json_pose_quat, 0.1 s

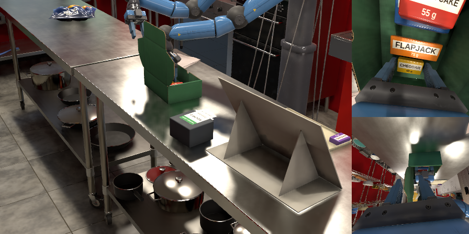R 633 -272 1166, 18 70 -69, -98 9 -17, 43. L 597 -90 993, 0 -1 -100, 100 -9 0, 73. Base. Camera 1586 1641 1801, -46 -77 -44, -86 52 0
{"right": {"position": [0.633, -0.272, 1.166], "rotation": [0.336, -0.645, 0.656, 0.202], "gripper": 0.043}, "left": {"position": [0.597, -0.090, 0.993], "rotation": [0.002, 0.738, 0.675, -0.004], "gripper": 0.073}, "base": [0.000, 0.000, 0.000]}

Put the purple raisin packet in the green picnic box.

{"right": {"position": [0.633, -0.273, 1.166]}, "left": {"position": [0.597, -0.091, 1.020]}}
